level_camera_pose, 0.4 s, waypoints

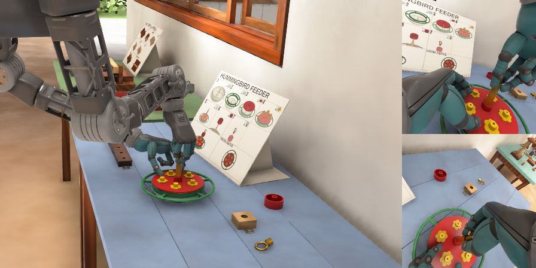R -28 525 1332, -15 96 23, 56 27 -78, 8, tips 15 32 124, 24 57 125, 6 54 124, -10 42 56. L -54 584 1378, 45 63 -64, -86 10 -50, 52, tips 16 -13 125, 24 -80 125, 6 -81 126, -10 -40 66. Base. Camera 640, 2 32 95, 100 -6 0
R493631583485596523556527422008t500500500i500500500m500500500r500500500 L487646595545563436414510450052t500500500i500500500m500500500r500500500 B500500500

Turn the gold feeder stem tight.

R493631583477596515584527452013t500496500i500503500m500504500r500499500 L485649594543564436414508450038t492498499m496504500
